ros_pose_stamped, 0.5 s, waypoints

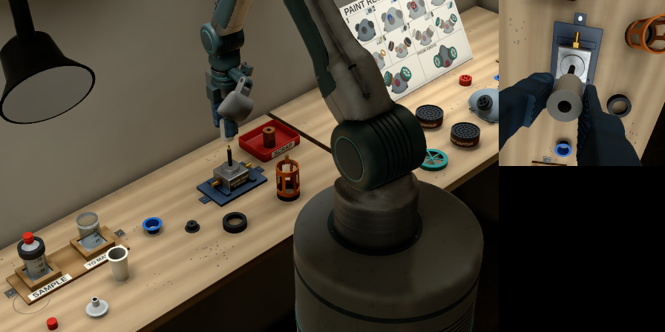R 566 -88 178, 0 0 -100, -99 15 0, 31. Base. Camera -734 884 1279, 63 -50 -60, -65 -76 -6
pose: {position: {x: 0.5663, y: -0.0876, z: 0.1780}, orientation: {x: -0.653, y: 0.757, z: 0.002, w: 0.001}}
gripper: {position: 0.0310}
base: {forward: 0.0000, left: 0.0000, turn_left: 0.000}

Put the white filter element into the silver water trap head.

pose: {position: {x: 0.5691, y: -0.0922, z: 0.1591}, orientation: {x: -0.654, y: 0.756, z: -0.005, w: 0.000}}
gripper: {position: 0.0245}
base: {forward: 0.0001, left: -0.0004, turn_left: 0.000}
